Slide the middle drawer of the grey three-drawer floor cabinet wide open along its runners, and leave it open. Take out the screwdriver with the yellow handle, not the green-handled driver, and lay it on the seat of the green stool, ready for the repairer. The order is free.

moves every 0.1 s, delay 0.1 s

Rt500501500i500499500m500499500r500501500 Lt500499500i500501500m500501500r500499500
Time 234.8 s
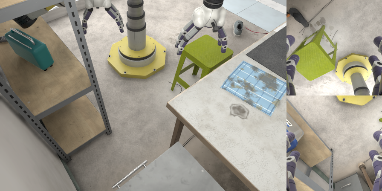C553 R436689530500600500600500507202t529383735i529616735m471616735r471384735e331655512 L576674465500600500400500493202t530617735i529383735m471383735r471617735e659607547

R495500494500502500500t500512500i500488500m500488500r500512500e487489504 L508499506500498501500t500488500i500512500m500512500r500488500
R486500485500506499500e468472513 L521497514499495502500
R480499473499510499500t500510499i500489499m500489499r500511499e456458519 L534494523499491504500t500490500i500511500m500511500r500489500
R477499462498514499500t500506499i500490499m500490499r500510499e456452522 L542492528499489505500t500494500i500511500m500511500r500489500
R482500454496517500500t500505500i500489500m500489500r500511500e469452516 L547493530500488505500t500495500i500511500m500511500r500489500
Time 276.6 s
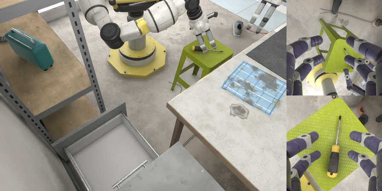C553 R606714526551586501504499400080t530447735i529553735m471552734r471447735e455681498 L676689532475594478449468420060t530543735i529457735m471457735r471542735e694627667

R490454492e498474493
R490456491
R491461493
R493471495
R495479496
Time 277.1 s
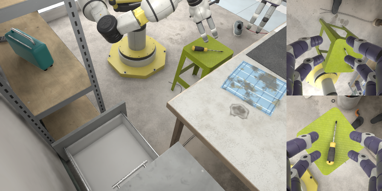C553 R601692522551586502504499400080t530447735i529553735m471552734r471447735e454668494 L676689532475594478449468420060t530543735i529457735m471457735r471542735e694627667

R497489498
hold
hold
hold
R500499500
hold
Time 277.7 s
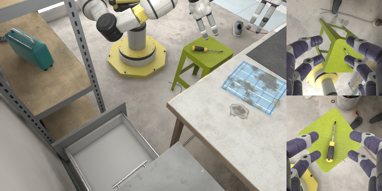C553 R600687522551586502504499400080t530447735i529553735m471552734r471447735e454665494 L676689532475594478449468420060t530543735i529457735m471457735r471542735e694627667

hold
hold
hold
hold
hold
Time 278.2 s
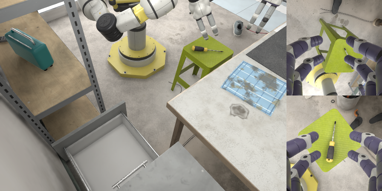C553 R600687522551586502504499400080t530447735i529553735m471552734r471447735e454664494 L676689532475594478449468420060t530543735i529457735m471457735r471542735e694627667

hold
hold
hold
hold
hold
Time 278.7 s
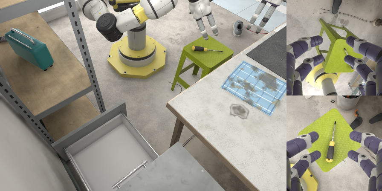C553 R600687522551586502504499400080t530447735i529553735m471552734r471447735e454664494 L676689532475594478449468420060t530543735i529457735m471457735r471542735e694627667

done
